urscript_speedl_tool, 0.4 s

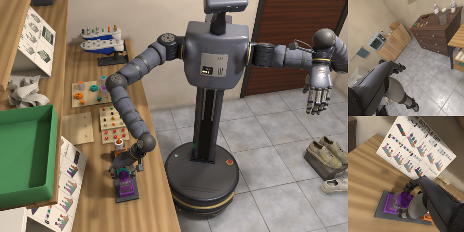R -203 1065 779, 0 100 0, -100 0 1, 54, tips 15 12 125, 23 81 125, 7 82 126, -10 40 66, -22 39 59. L 499 713 865, 0 100 0, 15 0 99, 96, tips 15 12 123, 21 -106 124, 4 -106 125, -13 -107 122, -28 -104 102. Base. Camera 1184, 1 68 74, 100 -1 0

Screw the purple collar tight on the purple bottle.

speedl(in_tool([0.001, 0.000, 0.001, 0.02, -0.01, -1.77]), a=5) # right
rq_move(110) # right
set_thumb([0.000, 0.000, 0.000]) # right
set_index([0.000, 0.000, 0.000]) # right
set_middle([0.000, 0.000, 0.000]) # right
set_ring([0.000, 0.000, 0.000]) # right
set_little([0.000, 0.000, 0.000]) # right
speedl(in_tool([0.000, 0.000, 0.000, 0.00, 0.00, 0.00]), a=5) # left
rq_move(0) # left
set_thumb([0.000, 0.000, 0.000]) # left
set_index([0.000, 0.000, 0.000]) # left
set_middle([0.000, 0.000, 0.000]) # left
set_ring([0.000, 0.000, 0.000]) # left
set_little([0.000, 0.000, 0.000]) # left
set_base([0.000, 0.000, 0.000])
